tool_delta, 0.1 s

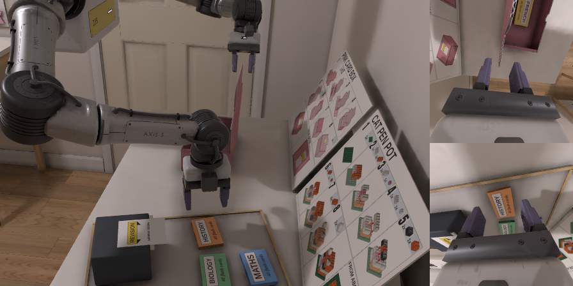R -4 589 754, 0 100 1, 98 0 18, 69. L 96 455 1227, -4 90 -44, -99 2 15, 36. Base. Camera 1473, 1 51 86, 100 -3 0

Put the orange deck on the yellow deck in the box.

R470498503500499493500 L500500500 B500500500
